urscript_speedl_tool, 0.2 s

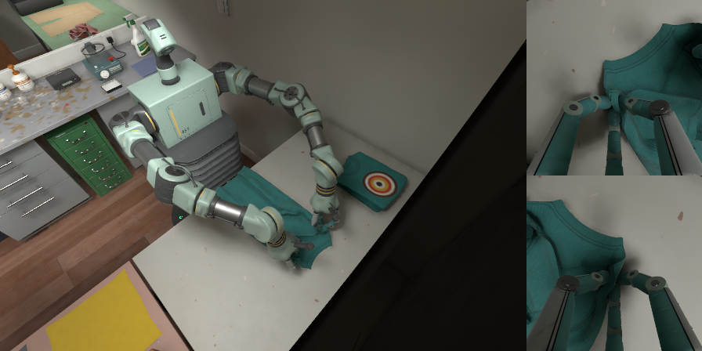R 43 872 340, 30 95 -2, -68 20 -70, 10, tips 0 -15 145, 10 6 144, -10 6 144. L 159 870 455, 1 95 -30, -74 -19 -64, 11, tips 0 15 145, 11 -6 144, -11 -6 144. Base. Camera 901, -4 78 62, 100 6 0

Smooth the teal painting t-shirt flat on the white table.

speedl(in_tool([0.001, 0.002, -0.006, 0.00, 0.00, 0.00]), a=5) # right
rq_move(195) # right
set_thumb([0.000, -0.014, 0.004]) # right
set_index([0.018, 0.009, 0.005]) # right
set_middle([-0.017, 0.008, 0.004]) # right
speedl(in_tool([0.000, -0.001, -0.007, 0.00, 0.00, 0.00]), a=5) # left
rq_move(196) # left
set_thumb([0.000, 0.014, 0.002]) # left
set_index([0.016, -0.007, 0.003]) # left
set_middle([-0.014, -0.009, 0.003]) # left
set_base([0.000, 0.000, 0.00])
